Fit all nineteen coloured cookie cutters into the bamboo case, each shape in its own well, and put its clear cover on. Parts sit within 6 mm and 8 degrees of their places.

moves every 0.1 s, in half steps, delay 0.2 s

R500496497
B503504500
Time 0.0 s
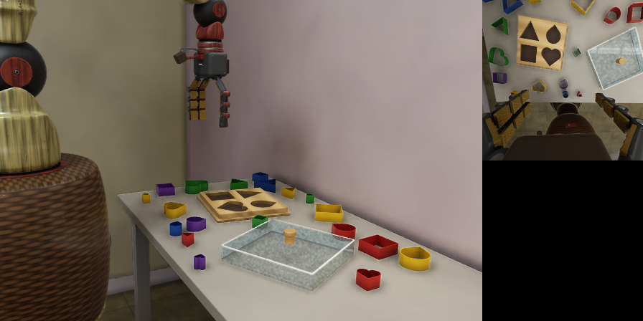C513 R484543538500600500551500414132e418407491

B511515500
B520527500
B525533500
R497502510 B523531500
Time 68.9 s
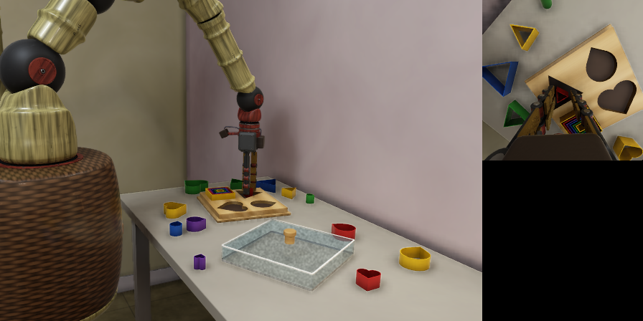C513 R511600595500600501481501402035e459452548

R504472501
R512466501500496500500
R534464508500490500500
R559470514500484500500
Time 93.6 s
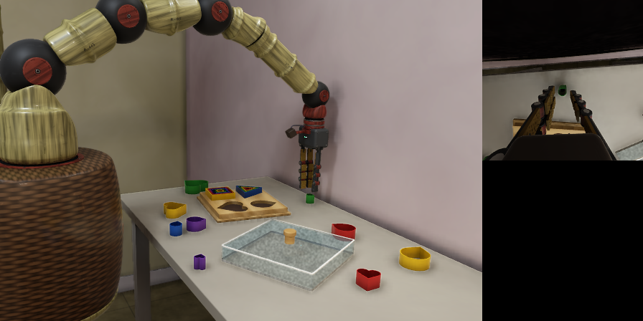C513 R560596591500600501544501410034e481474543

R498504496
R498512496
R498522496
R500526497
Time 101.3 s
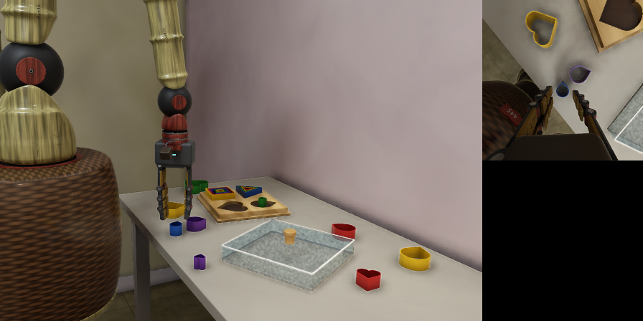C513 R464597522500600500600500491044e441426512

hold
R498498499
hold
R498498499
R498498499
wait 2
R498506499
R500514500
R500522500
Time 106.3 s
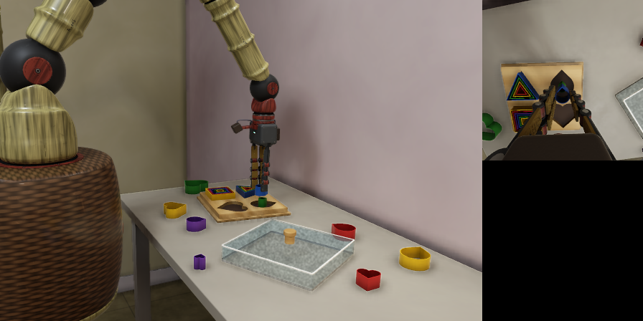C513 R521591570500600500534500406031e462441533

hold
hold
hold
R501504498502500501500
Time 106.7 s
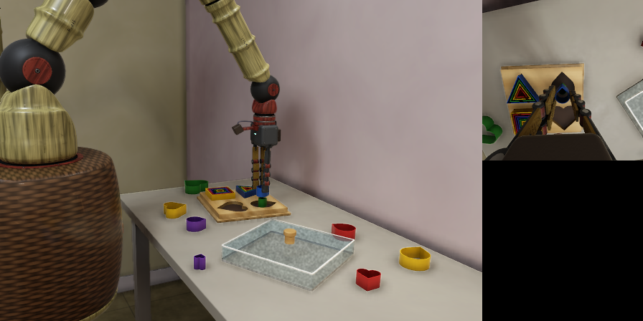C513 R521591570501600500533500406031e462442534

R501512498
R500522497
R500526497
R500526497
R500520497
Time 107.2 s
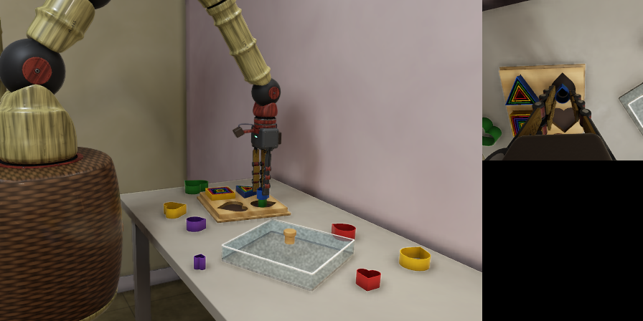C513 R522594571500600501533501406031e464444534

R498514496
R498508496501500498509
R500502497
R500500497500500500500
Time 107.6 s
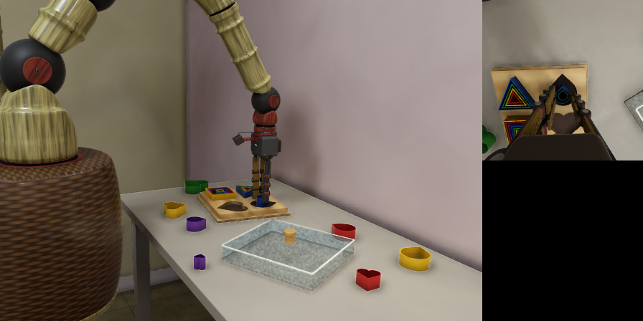C513 R522600571500600501533501406031e466447536

R500498497
hold
hold
hold
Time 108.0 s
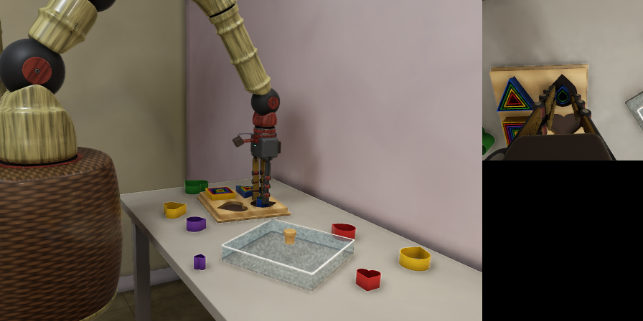C513 R522600570500600501533501406031e466448536

hold
hold
hold
hold
R500490497
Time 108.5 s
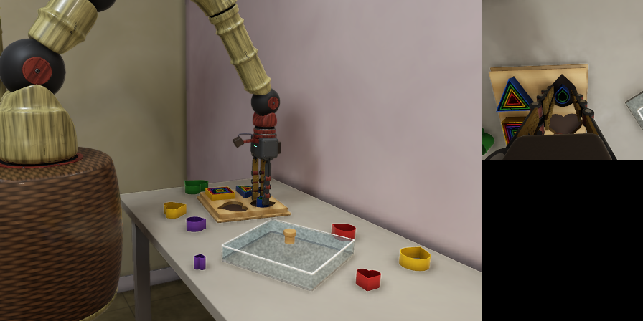C513 R522601570500600501533501406041e466448536

R500482497500500500515
R496472495
R487468488500496500500
R470466473500488500500
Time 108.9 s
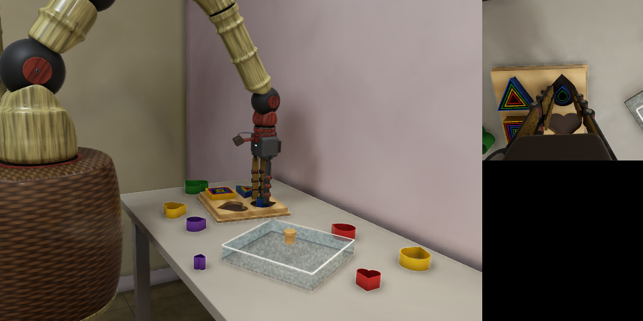C513 R522599570500600501533501406040e465447535

R450470456500482500500
R434480441500476500500
R423490433500472500500
R418496429499470502500
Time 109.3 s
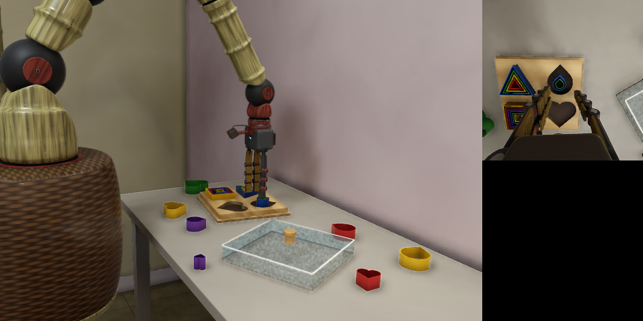C513 R516593566500600501540501409056e460440532

R418496429499468502500
R416498428499468502500
R416498428499470502500
R419502431499470502500
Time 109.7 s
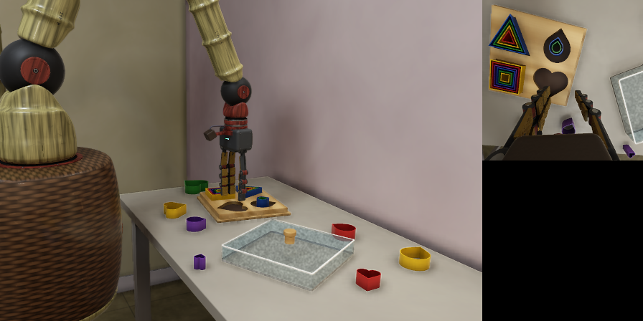C513 R499592552501600501559500420055e453432525

R426508435499472502500
R438514446499478502500
R454514458500482500500
R470512473500488500500
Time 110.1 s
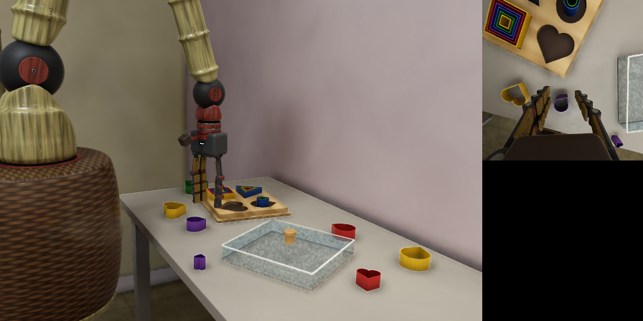C513 R482593538500600501576500435055e447427519

R485506487
R494502495
R497500498499500502500
hold
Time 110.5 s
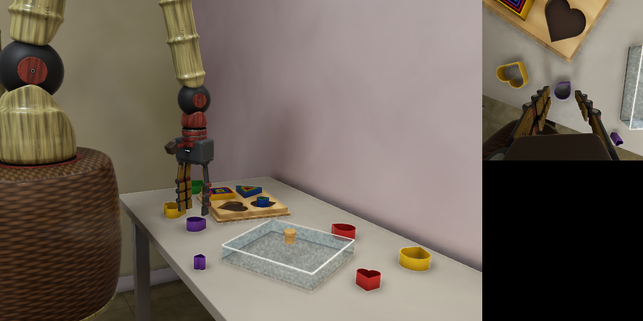C513 R475596532501600501581500442055e446427517

hold
R501506498
R501514498
R500524497
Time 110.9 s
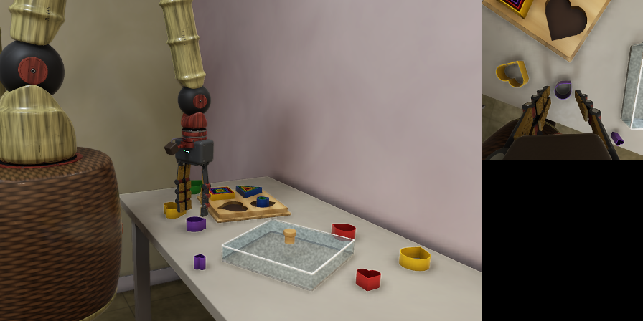C513 R475597532500600500581500442055e446428517

R500526497
R500522497
R498514499
hold
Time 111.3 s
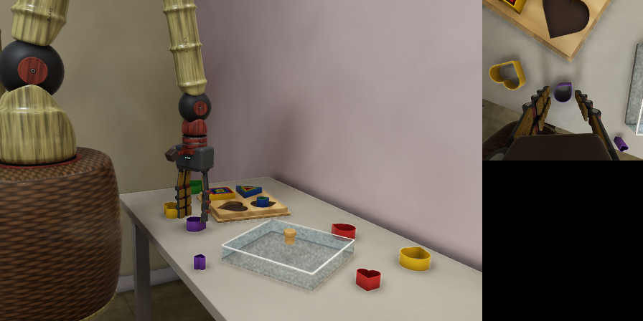C513 R475602532500600500581500442055e450432519

hold
hold
R500498497500500500485
hold
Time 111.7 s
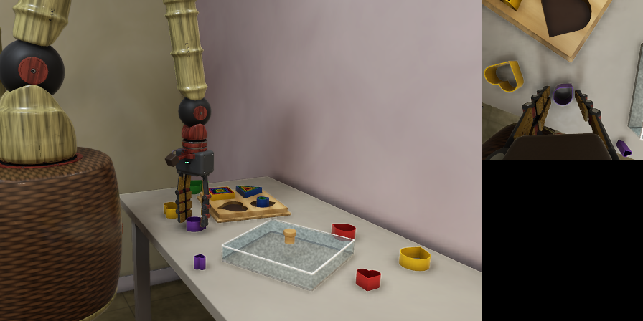C513 R475604532500600500581500442055e451433520

hold
hold
hold
hold
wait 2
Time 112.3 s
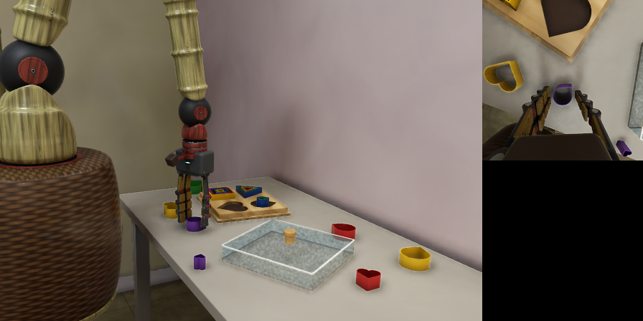C513 R475604532500600500581500442055e451433520

hold
hold
R498492499
R498482499
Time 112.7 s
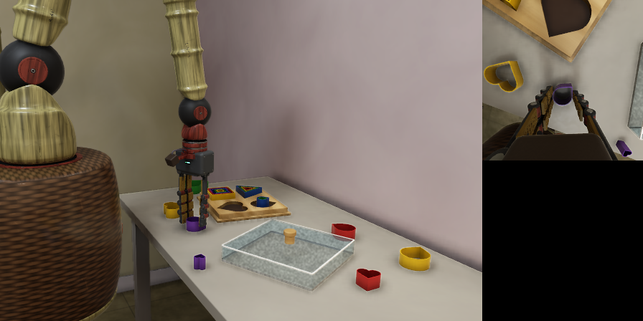C513 R475604532500600500581500442042e451433520

R501470498
R501458498
R510450507500498500500
R526446522
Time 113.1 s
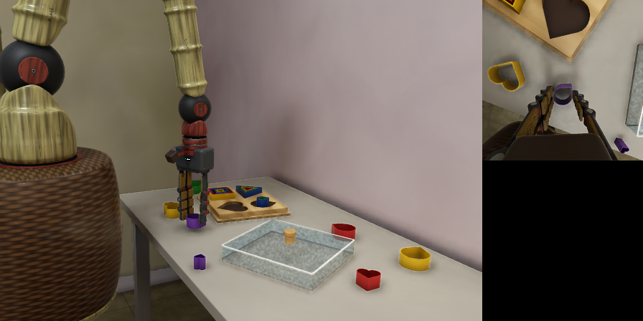C513 R475601532500600500581500442042e449431519

R547454540500496500500
R568466555500492500500
R578480565500490500500
R585490570500492500500
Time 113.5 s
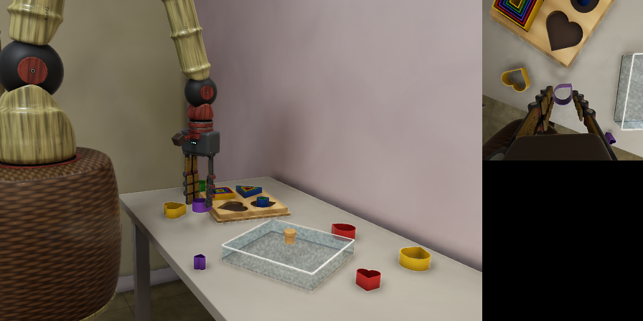C513 R481591536500600500582500443042e444425517

R585494570503492500500
R583496569503490500500
R582498568501490498500
R580504567501490498500
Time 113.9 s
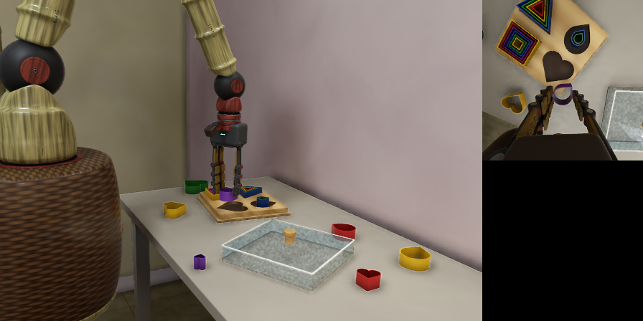C513 R498588551499600500586500449042e451430524

R570508559501492498500
R557508547501494498500
R539508531
R523504517
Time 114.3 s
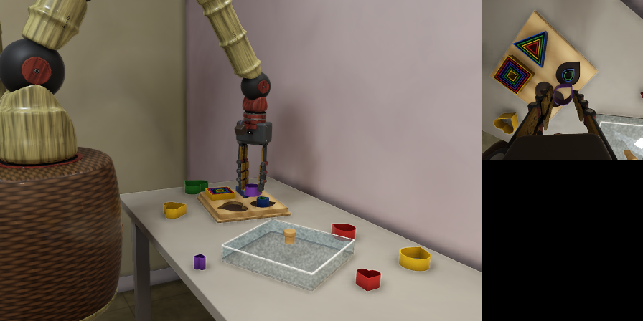C513 R515589565499600500589501455042e459438531

R508502506
R501500498501498498500
hold
hold
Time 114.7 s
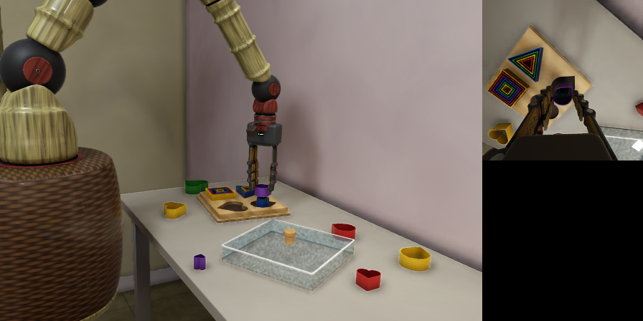C513 R521591570500600500590500456042e462442534

hold
R498504499
R498512499500502500500
R500520497
R500524497
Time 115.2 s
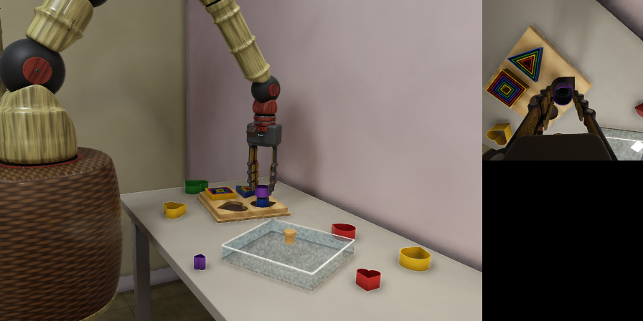C513 R521592571500600500590500457042e462443534

R500526497
R498524496
R500516497
R500508497500500500509
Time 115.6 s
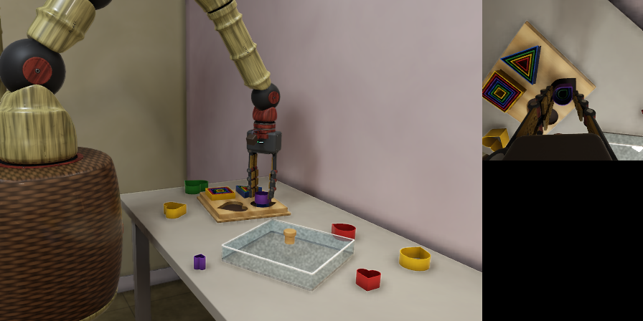C513 R521598571500600500590500456042e465447535

hold
hold
hold
hold
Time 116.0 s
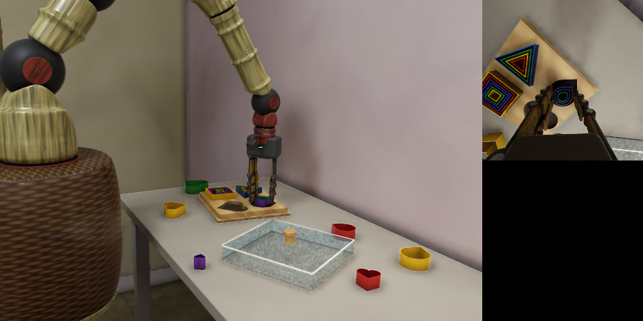C513 R521600570500600500590500456042e466448536

hold
hold
hold
hold
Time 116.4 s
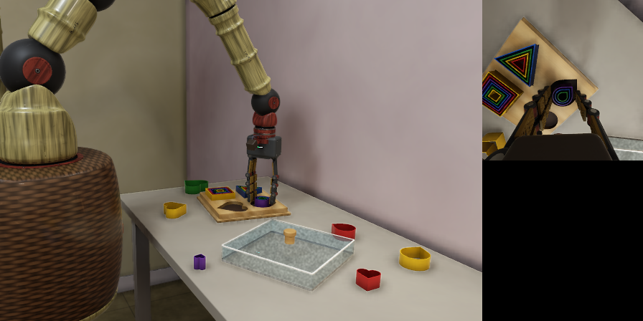C513 R521600571500600500590500456051e466448536

R500490497
R500482497502500501515
R502472494502498501500
R508468489500494500500
R522466477501486498500
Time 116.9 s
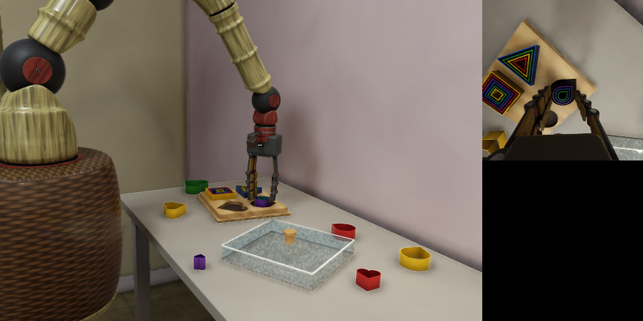C513 R521598570499600500590501456051e465447536

R537470460500478500500
R550480445500470500500
R561490438500464500500
R565496436500462500500
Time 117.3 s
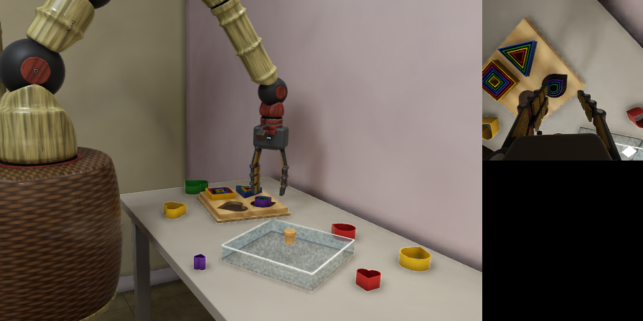C513 R527592565500600500595500468066e465444532

R565496436500462500500
R565496436501462498500
R563498435500462497500
R563496435500462497500
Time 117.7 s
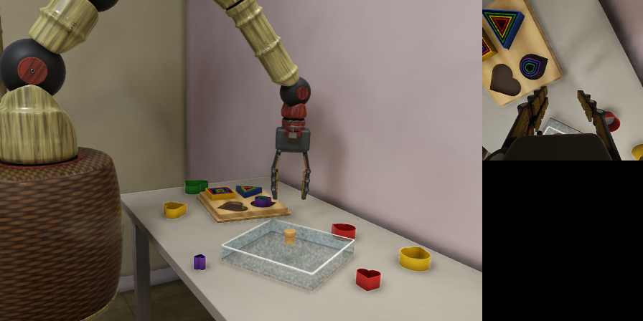C513 R541592551499600501600501495066e472447524

R565496436498460499500
R566496437498460499500
R562500436498462499500
R560504440501464498500
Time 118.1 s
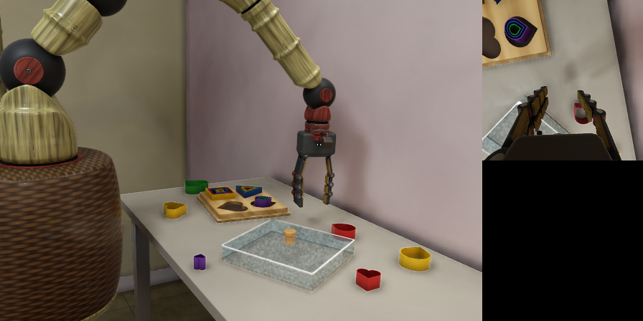C513 R555592537499600500597500524066e479451516

R556508444501466498500
R546512454500472497500
R535512466500478497500
R518510479498486499500
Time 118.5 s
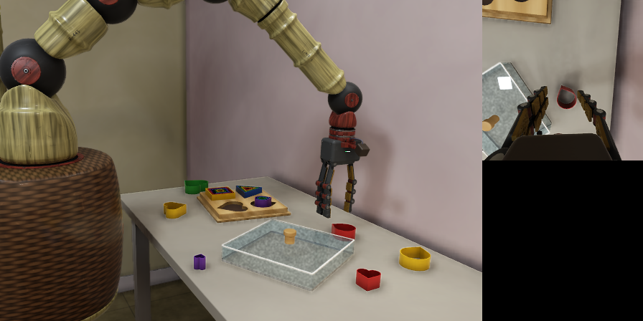C513 R568594525499600501588500548066e486458509

R507506490498494499500
R500502497
hold
hold
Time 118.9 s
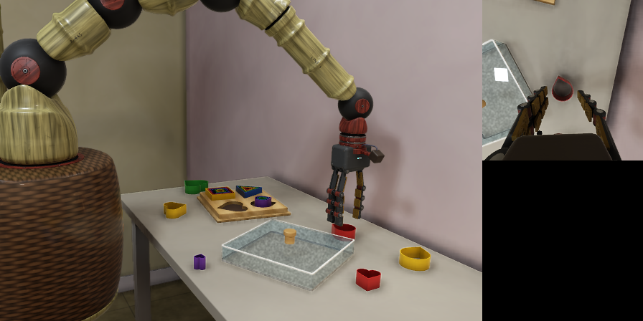C513 R572596521500600500583500556066e489463507

hold
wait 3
R496496502
hold
R496496502
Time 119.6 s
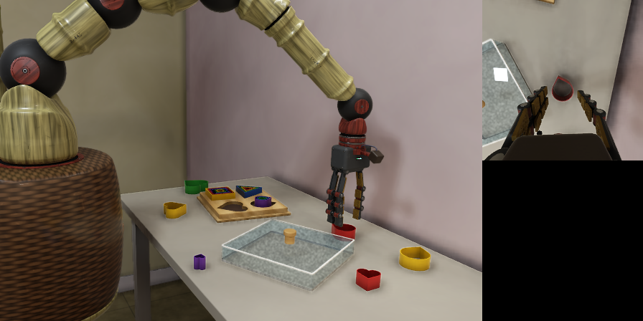C513 R572597521500600500583500556066e489463507

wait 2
R497504500
R496512502
R496522502
R497524500
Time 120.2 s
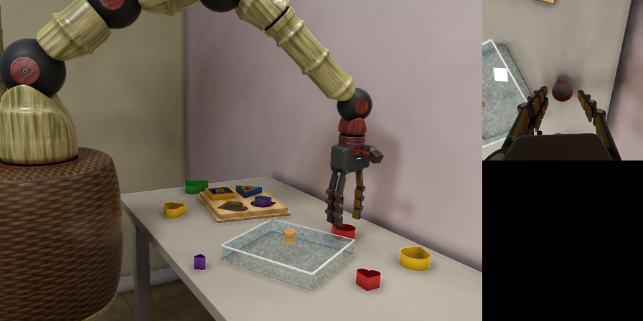C513 R572597521500600500583500556066e489463507

R497520500
R497512500
hold
hold
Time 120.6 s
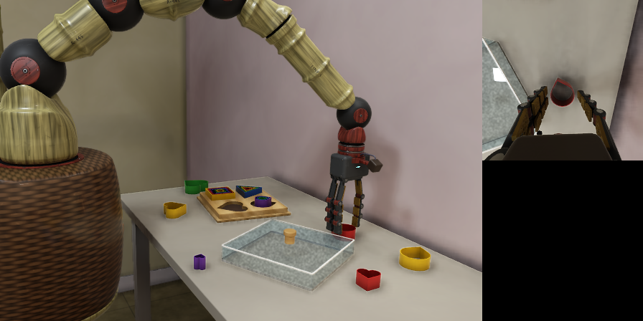C513 R572602521500600500583500556066e490467507

R497496500500498500485
hold
hold
hold
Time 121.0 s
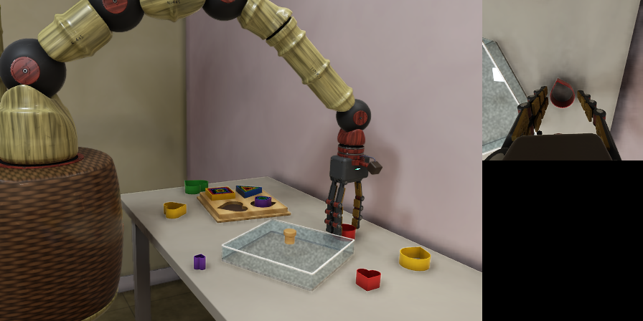C513 R572603521500600500583500556066e491467507

hold
hold
hold
hold
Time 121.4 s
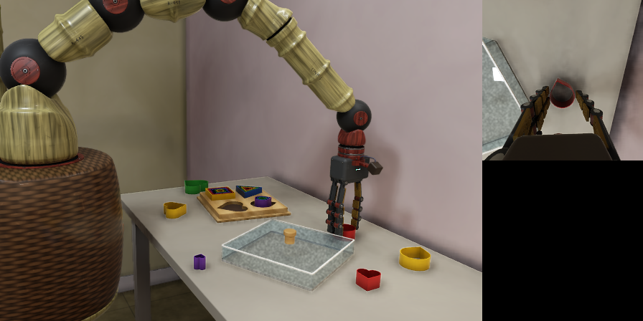C513 R572604521500600500583500556055e491467507

R497494500
R497486500
R496476499
R494462501
R493452502500504500500
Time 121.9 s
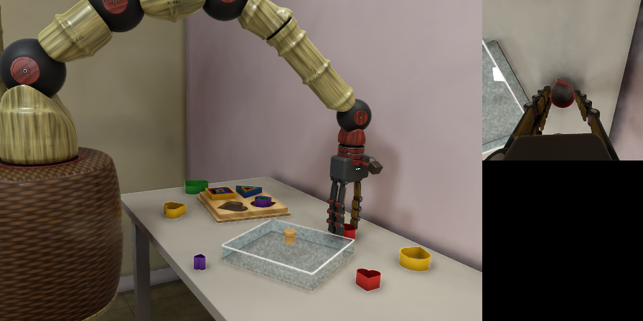C513 R572603521500600500583500556052e491467507

R491446508501510498500
R485448514500516500500
R476458522500526500500
R470470527500534500500
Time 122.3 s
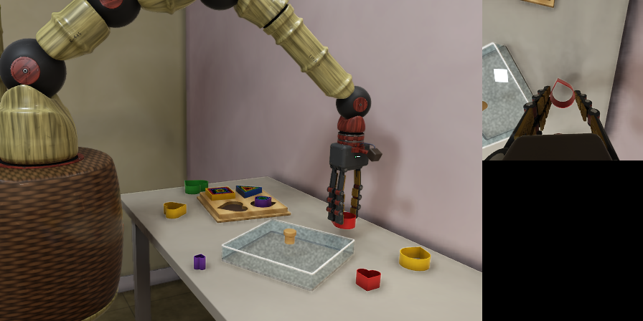C513 R571594522500600501584499554052e488461507

R465486531499536502500
R466492532500538500500
R465496531500538500500
R465494531500538500500
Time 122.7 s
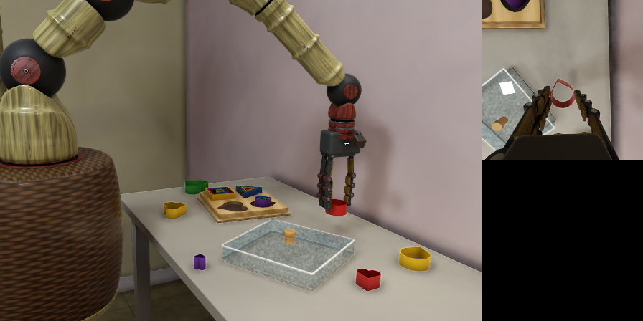C513 R566588527500600500594499534052e483454510

R462496531500538500500
R465496531500538500500
R465496531502538501500
R467496531502538501500
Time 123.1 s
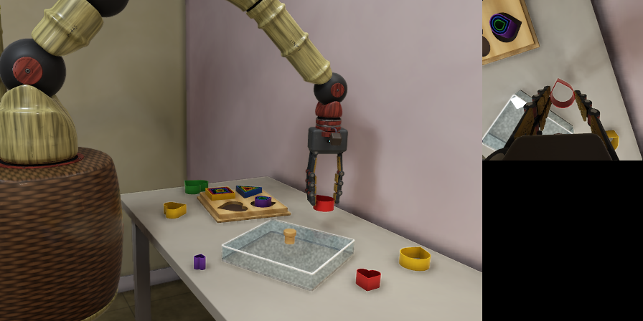C513 R559588534501600500600499506052e480451513

R465496531500538500500
R465498531500538500500
R465496531500538500500
R465496531502538501500
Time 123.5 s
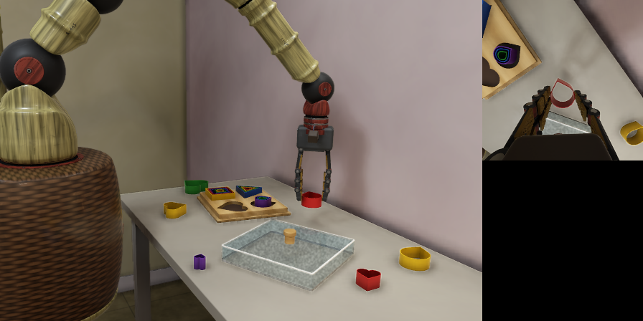C513 R552588540501600500597499478052e476448517

R466496529502538501500
R466496529500538500500
R466496529500536500500
R465498531500536503500
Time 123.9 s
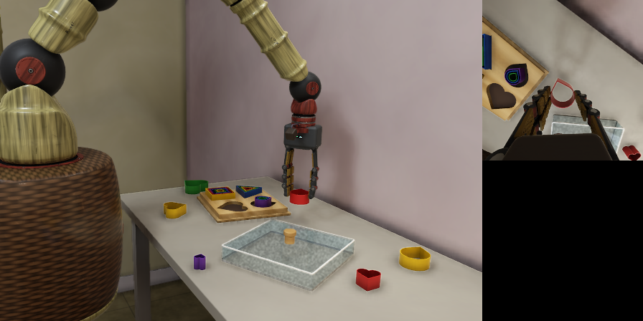C513 R545588547500600501587500451052e473446520

R466496529502538501500
R467496531500538500500
R466496529500538500500
R466498529500538500500
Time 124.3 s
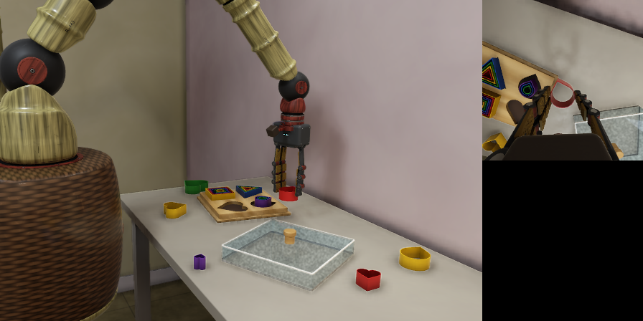C513 R538588554500600501570500429052e469444524

R466496529502538501500
R466496529502538501500
R467496528500538500500
R467498528500538500500
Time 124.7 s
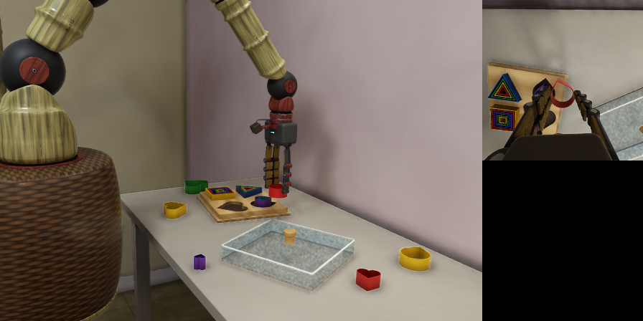C513 R531588561500600500548500412052e466443528

R468500526502536501500
R471504523502532501500
R478508516502524501500
R484508511500516500500
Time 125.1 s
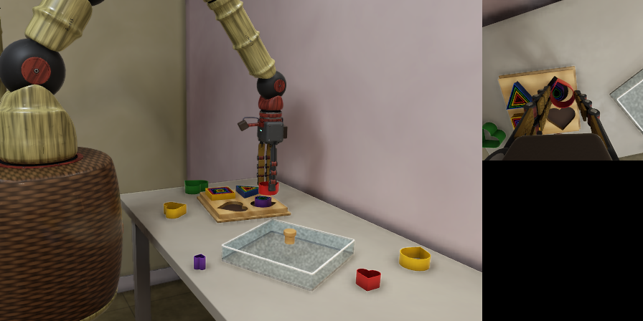C513 R525589567500600501522500402052e463441531

R492506504500510500500
R496504502
R498502499
hold
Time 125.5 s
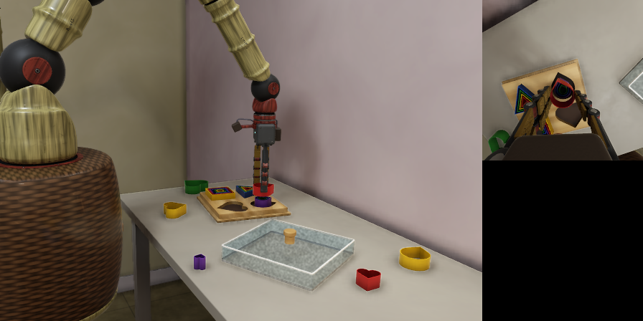C513 R521591571500600500508500400052e462442533

hold
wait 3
R501498496
R500498493
hold
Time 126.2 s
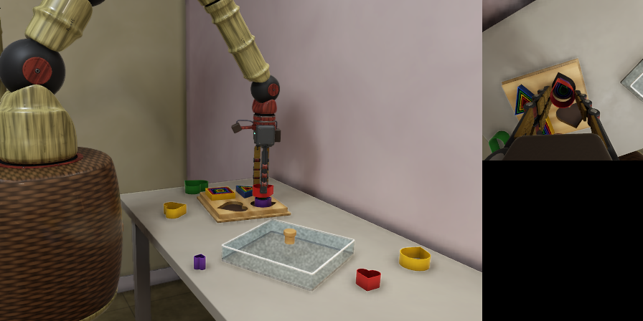C513 R521591571500600501508501400052e462443534

hold
hold
R501504498
R501512498
